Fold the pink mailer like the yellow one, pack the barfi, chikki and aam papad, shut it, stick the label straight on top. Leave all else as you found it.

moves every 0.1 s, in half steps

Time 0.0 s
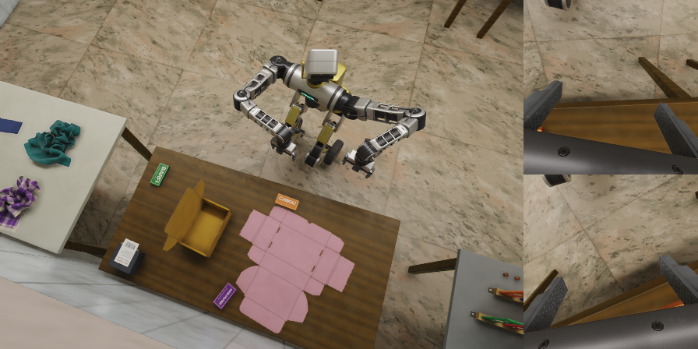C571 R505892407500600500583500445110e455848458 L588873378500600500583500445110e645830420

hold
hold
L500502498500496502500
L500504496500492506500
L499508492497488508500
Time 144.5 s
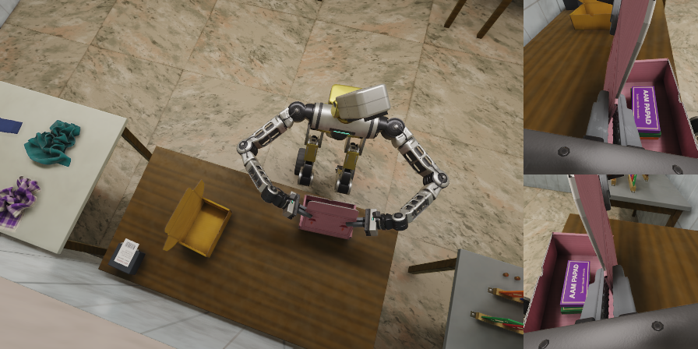C571 R536873324585542468482466408007e460872404 L574873316409542505521534592007e674866362

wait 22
R502504498500502498509
hold
hold
L498500500
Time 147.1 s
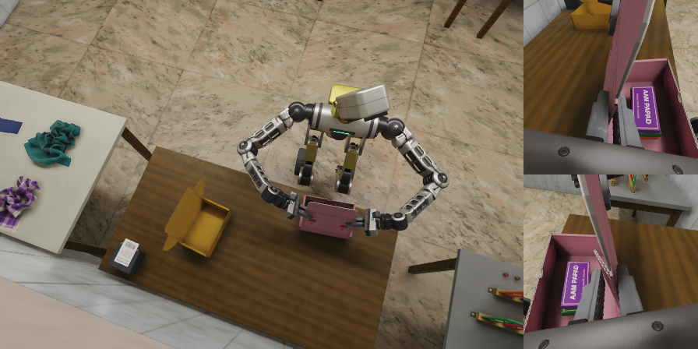C571 R536873324585541467481466408016e460872404 L573873316409542505520534592007e674866362

R481494509500502502518
R450484522504502504500
R427472530506504506500
R421470532507504509500
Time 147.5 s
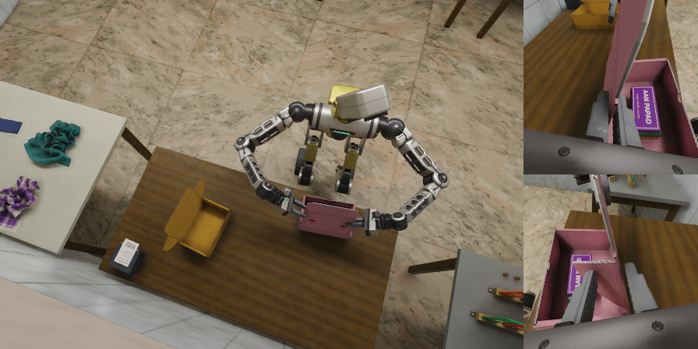C571 R527870327583544467480467408034e457869409 L573873316409542504520534592007e674866362

R440456517509504511466e482460519
R475436492509502511500
R502422476509502511500
R510420471509504511500
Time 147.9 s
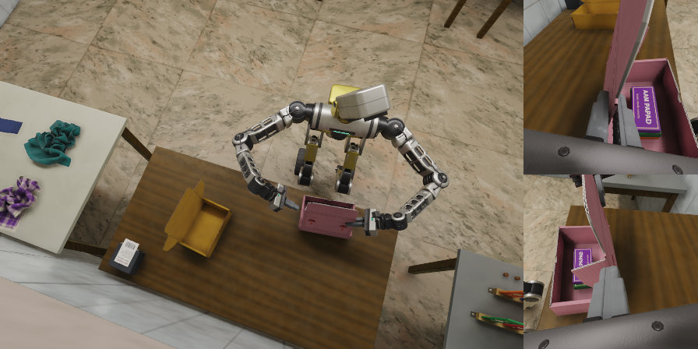C571 R520857327579553468481472406000e456860406 L573873316409542504520534592007e674866362

R530436472509504511500
R570470480509504511500
R600496484509504513500
R607500487509504513500
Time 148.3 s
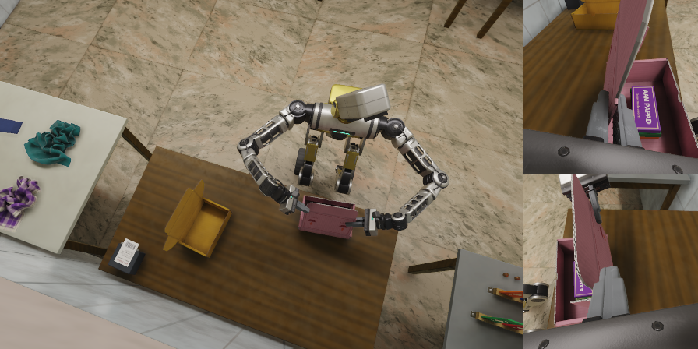C571 R533849323573561470480477405000e465852395 L573873316409542504520534592007e674866362

R583500491507504509500
R541500495
hold
hold
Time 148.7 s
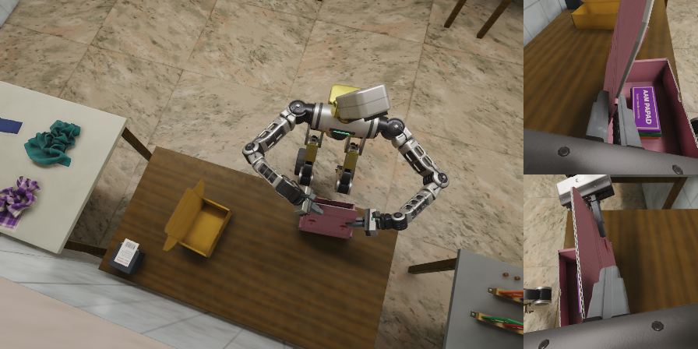C571 R544849321570565471479479404000e470849389 L573873316409542504520534592007e674866362

hold
hold
R526500522496496506500 L500500500498496502500
R555504545489494511500 L500502500496492502500
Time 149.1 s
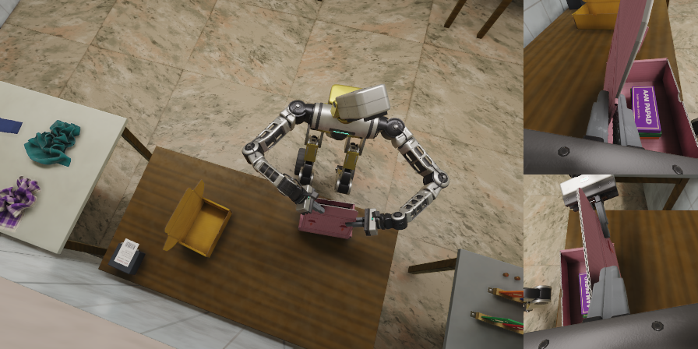C571 R547849324569566471482477404000e470848389 L573873316409541502518535592007e674866363

R569518560487496513500 L502504506490494503500
R567538564489500511500 L501506508486498503500
R555562563489502509500e489502511 L501506510484498505500
R542582556489502509500 L499506514480496504500
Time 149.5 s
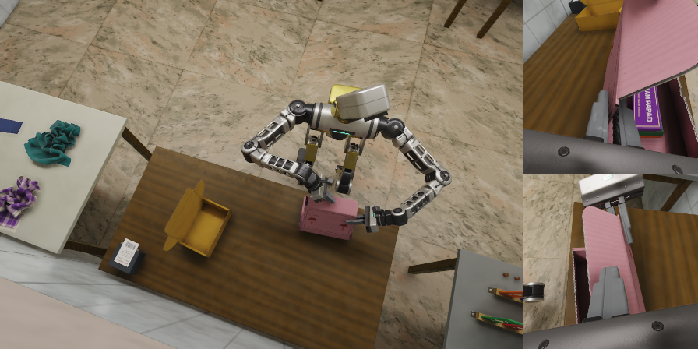C571 R558856335563569464483467407000e468848391 L574874318408540499518544588008e677867365

R525590540489502509500 L499508518477494506500
R514590525491502509500 L499510518475496506500
R505582512489500507500 L500512520473496508500e526504528
R504574506488500505500 L500514522471496508500e524504528
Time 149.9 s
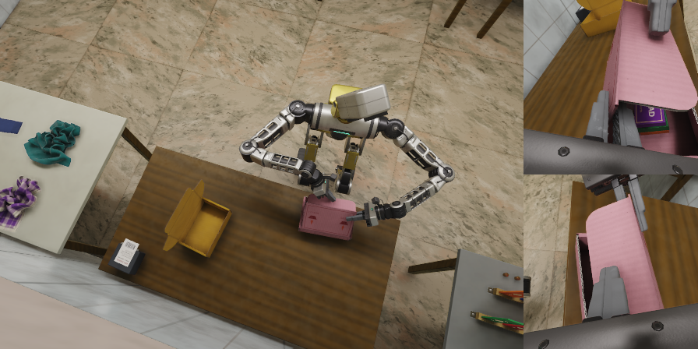C571 R561874341558568455484456412000e466853394 L575878323407535489515564576007e682869371

R500566500488500503500 L500516524471498508500e522508528
R500562496490500503500 L500518522471500508500e520514528
R498556494492500503500 L500518522471500508500e518516528
R498552496494500504500 L500520522471500508500e516518527
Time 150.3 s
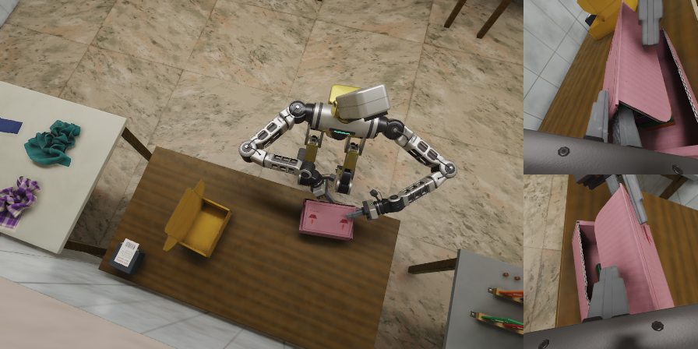C571 R562884342557565450486448416000e464859396 L576883326406528479511580559007e687871377

R498550496 L500520524471502510500e510522525
R498546498500502502500 L498520524471504510500
R500544502 L496522522471506508500
R501534510502502500500 L494520522473506508500
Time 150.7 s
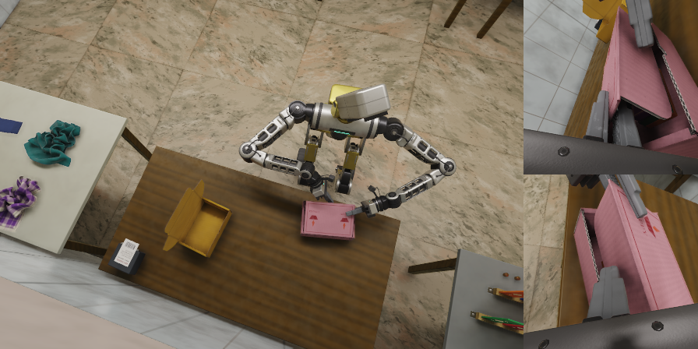C571 R562892343557565449486447416000e464864397 L577888329405518474507592538007e689876382

R506498529512504501500 L495512516483506507500
R508458545524504502500
R506426527530502500500 L496502506
R494424498532500499500 L498500502
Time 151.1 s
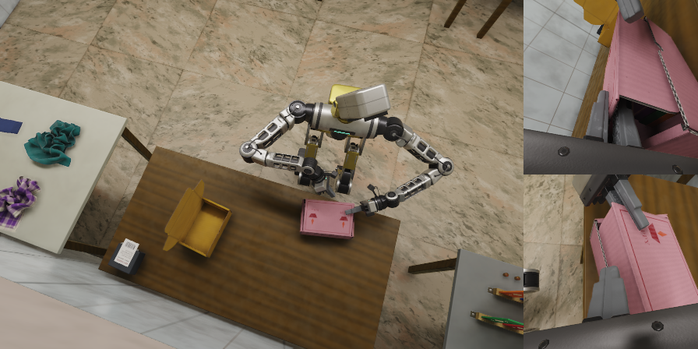C571 R563883349555573460484462409000e465858395 L576889331404515475506594534007e689880384

R471448462533500495500
R452484442533500495500
R462520453531500494500
R486538479527500494500
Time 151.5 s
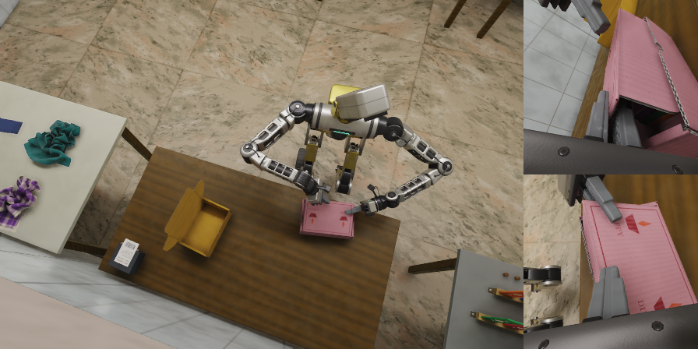C571 R556881340559578478483485403000e466856393 L576889331404515475506594534007e689880384

R498530494516500497500
R500512498
L498500500500500500500
hold
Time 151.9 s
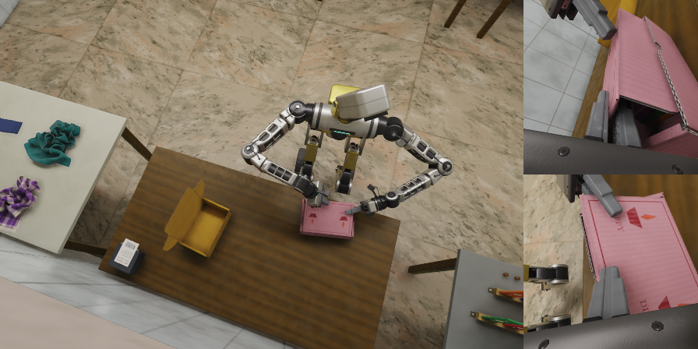C571 R556883340559578481483490402000e467858392 L576889331404515475506594534007e689880384

hold
R500506500 L500498500500500502509
L500498502500500502517
R500506498 L504498502
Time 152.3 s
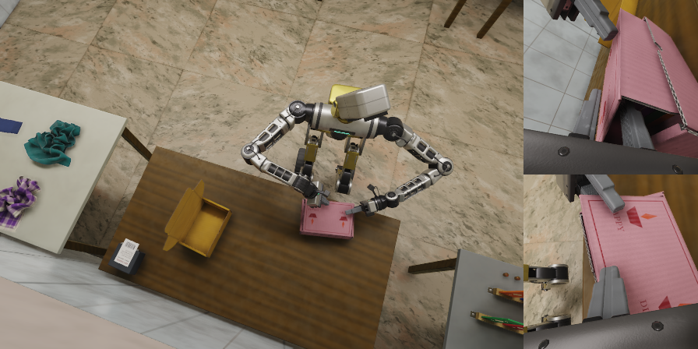C571 R556884340559578481483490402000e467858392 L576889331404515475506594533024e689880385

L514500503502500500506
L548498506
R500504500 L584492509
R500510502 L598480502e543466568
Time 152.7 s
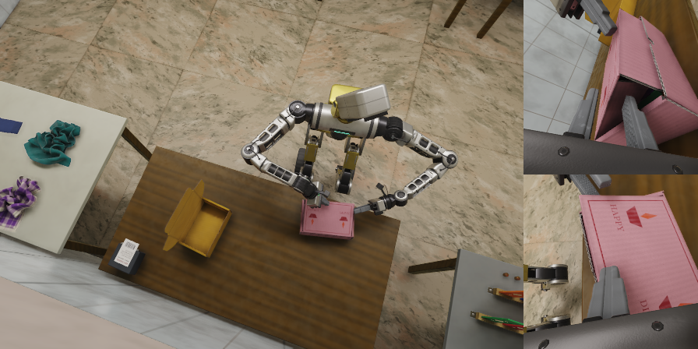C571 R556884340559578481483489402000e467858392 L588888332404515475506594534030e694877392

R500516502 L591472493e530470555
R500522500 L557480493e516484531
R500524500 L520492496
R500528502
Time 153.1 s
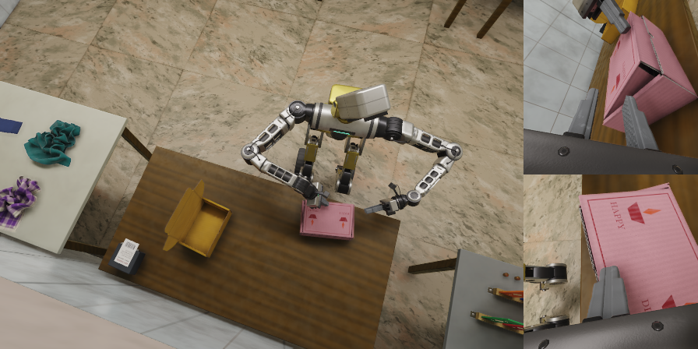C571 R556889340559578481483489402000e467860393 L598885331404515475506594534030e698873399

R502526502
R502526502
R500526502
R500528502
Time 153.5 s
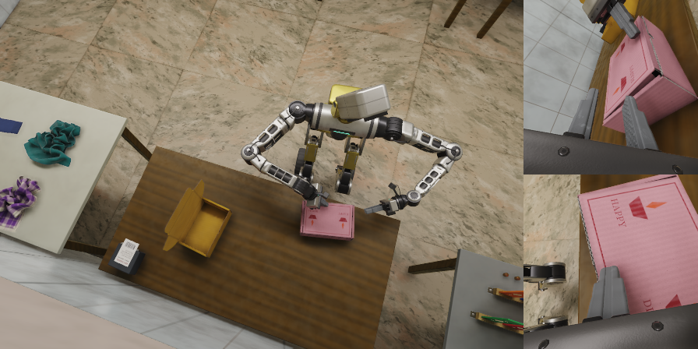C571 R556894341559578481483489402000e466863394 L598885331404515475506594534030e698873399

R500526500
R500516500
R500506500
hold
hold
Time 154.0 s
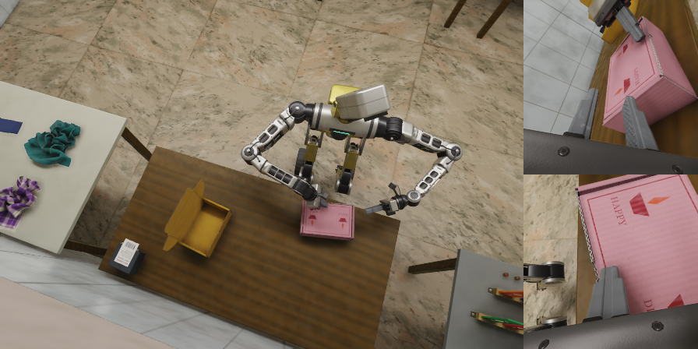C571 R556897341559578481483489402000e466865394 L598885331404515475506594534030e698873399

R500474500 L500514494512496495540
R492450501500502502540 L501526488527494492540e497494488
R457458513491504507500 L503530484531492490540e495494484
R418484524483508515500 L501532484533490489527e497492484
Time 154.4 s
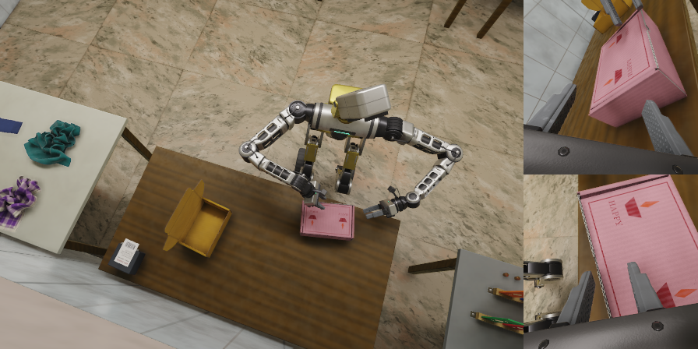C571 R550890342556580476481484403040e464861396 L599890329407525474509586551094e697872397

R395496530476512518500 L499532486533490489500
R393496530476512520500 L501532486533490491500
R395498532478512520500e450480598 L499532486533490491500
R395498532478512520500 L495530486533490489500
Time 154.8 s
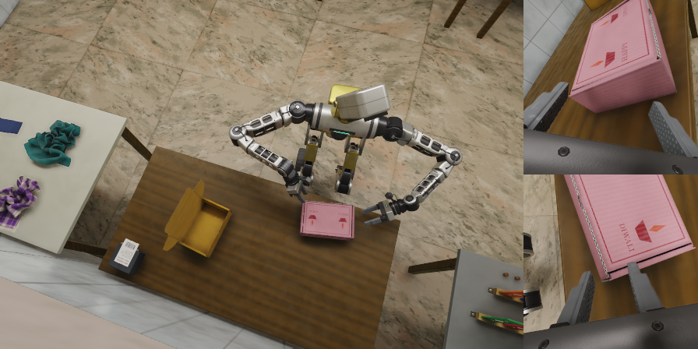C571 R527890349541581458476465409040e452857416 L598897325411538476511570571096e696872393

R395496532476512520500 L491530487533492489500
R395496530476510520500 L487530489531492488500
R395496530478510520500 L485530491531490490500
R393494532478512520500 L483528491533490491500
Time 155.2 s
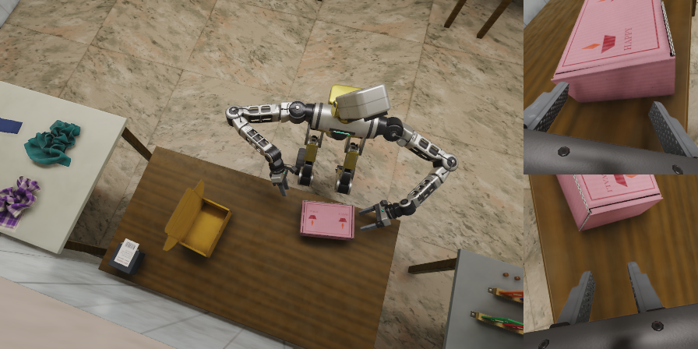C571 R504889356525577441476446419040e446855441 L595903323416550480510551586096e692875387

R393494532478512520500 L483528491533490491500
R393494532478512520500 L483526493531492490500
R393494532476512520500 L476518496519496493500
R395492534476512520500 L466506501
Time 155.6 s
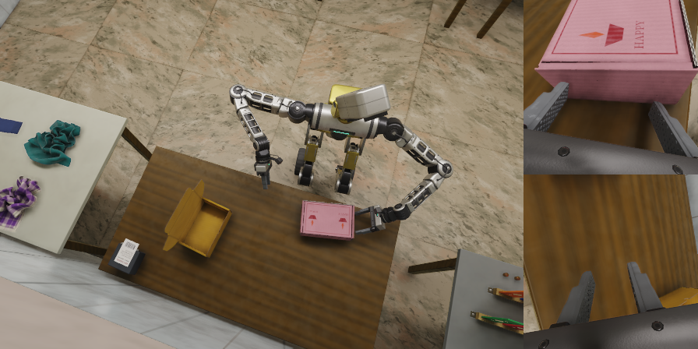C571 R481887363508568427479430432040e450851467 L590908322420558486509534593096e687878380

R395492534476512520500e542486598 L453500510
R393492534478512520500e543494584 L441498515500504500500
R393492534478512520500e544490572 L422500522500506500500
R393492534476512520500e543488562 L408502527500506500500
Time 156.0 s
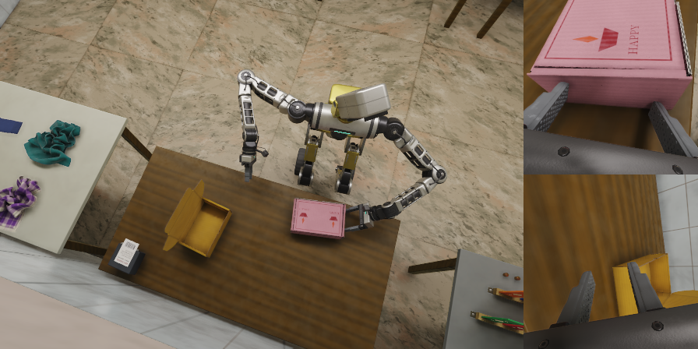C571 R459885370492555417485417447040e459848486 L576908326419558489512534593096e681881375

R395492534476512520500 L399500530500508500500
R401490532478512518500 L395498530500508500500
R438496521487508511500 L395500530500508500500e427518456
R477498508 L395500530500508500500e423514458
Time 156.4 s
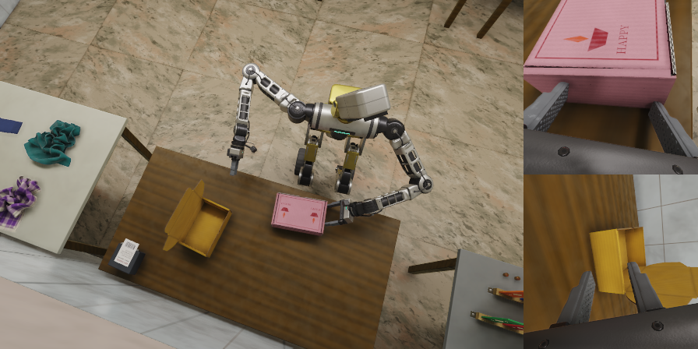C571 R442884375481542411491409459040e465846494 L554907332419558494517534592096e666887365

L397500530500508500500
L397500530500508500500
L397500528500508500500
L403500528500508502500
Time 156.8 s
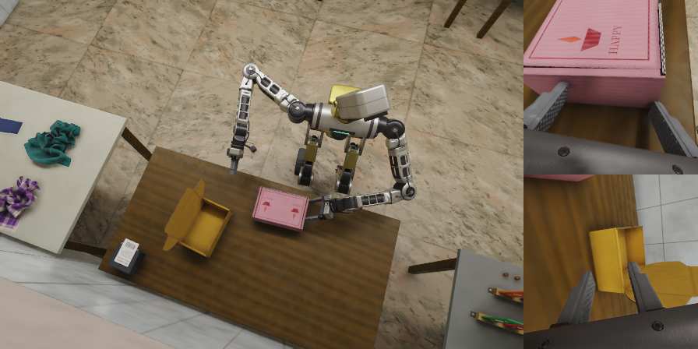C571 R442884375481542411491409458040e465846494 L532908338419558499523534591096e647890358

L420500524500506502500
L445492516500504500500
L494464502e493478487
L545436490e539464487
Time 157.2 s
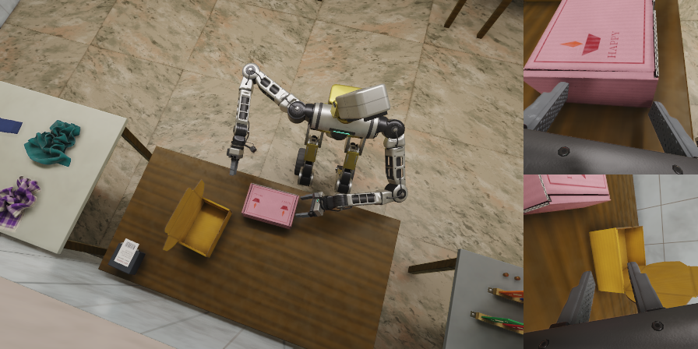C571 R442884375481542411491409459040e465846494 L525903340419558501525534591096e637889355

L579434492500498500500
L590450505500496498460
L597462514498496496460
L603470518498496496460
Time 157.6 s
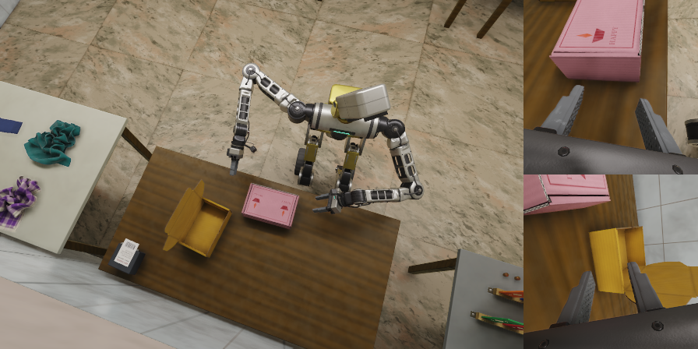C571 R442884375481542411491409459040e465846494 L544892342420559498523535591056e653883356

L605474522500494496460
L606474525500494494460
L607472523498496494476e596460550
L599476522498496494500
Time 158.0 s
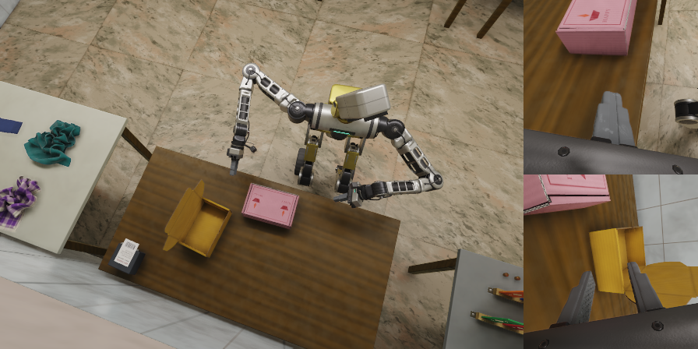C571 R442884375481542411491409459040e465846494 L567886346422562494520535592000e673877365

L561484515
L522496506
L502502500502500500500
hold
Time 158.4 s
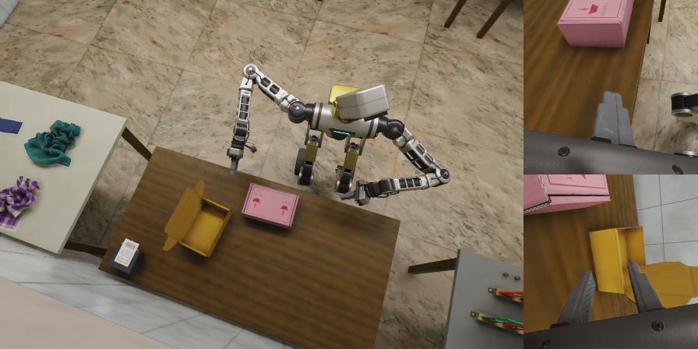C571 R442884375481542411491409459040e465846494 L572885348423563493520534592000e680874370

L500500500
B500500497
B500500492
B500500486
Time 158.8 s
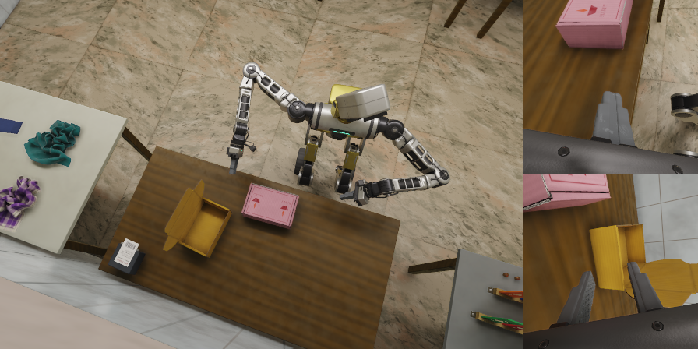C571 R441884377480542412490409459040e466846495 L570885348422563495521534592000e679874369

B500500481
B501500476
B501500470
L498500500 B501500465
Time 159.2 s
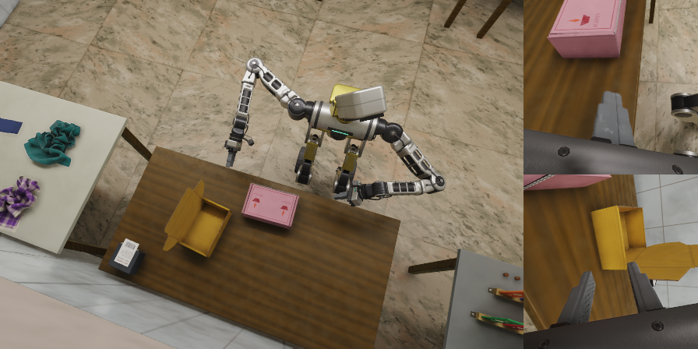C571 R437884386474542413488409459040e470846502 L564885348422563500527534590000e674874362

R500500502 B500500460
B500500455
B501500450
B501500445
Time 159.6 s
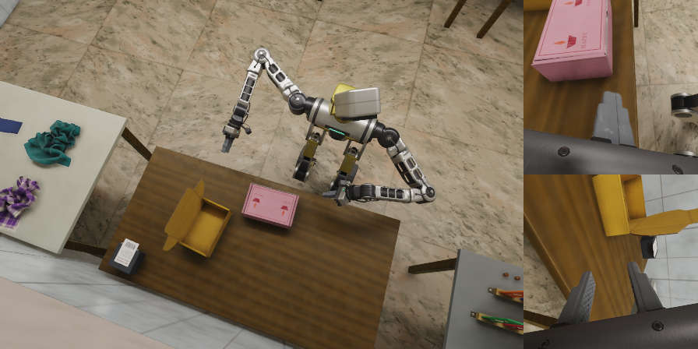C571 R430884408461542418482409462040e478846516 L549885351423563511540534585000e662874350

R498500500 B501500441
B501500437
R500500502 B501500433
B501500430
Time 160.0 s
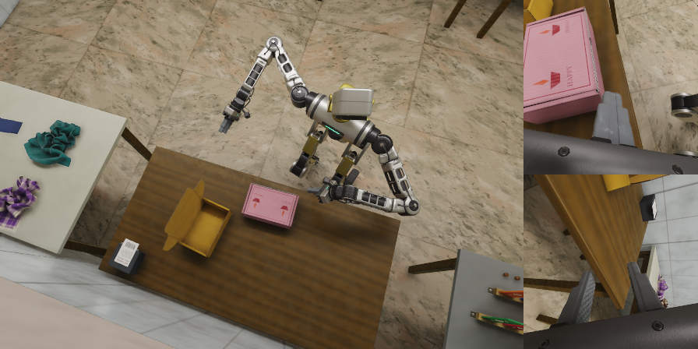C571 R426884433448542426475409465040e493846533 L534885357426563524554534577000e642874335

B502500427
B502500424
L498500500 B501500421
B501500418
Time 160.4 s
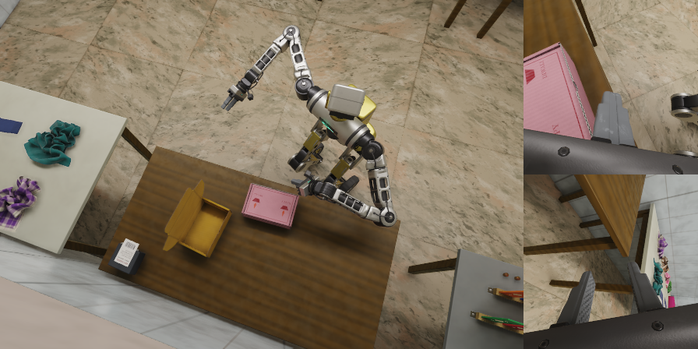C571 R428884471431542441468409473040e515846549 L513885370435563542572534561000e616874323

R500500502 B501500416
B502500415
B502500415
B502500414
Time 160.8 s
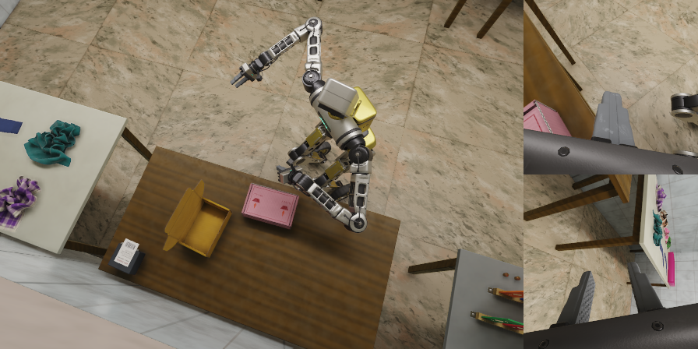C571 R439884508418542461462409482040e543845560 L495885388447563557585534541000e583874316

B501499413
B501499412
B501500413
B502500414
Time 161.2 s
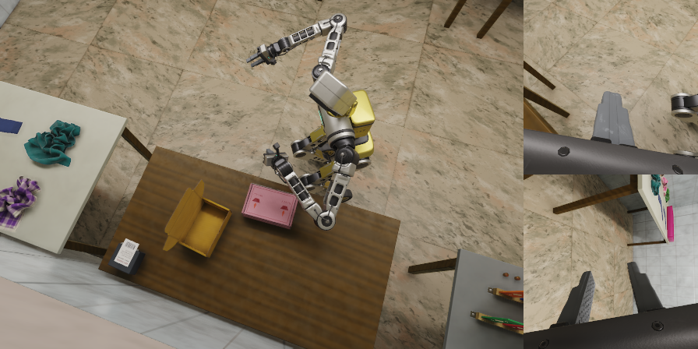C571 R460884541411542483458409492040e574845565 L483885411464563569592534517000e550874319

B502500415
B502500416
B501500418
B501500420
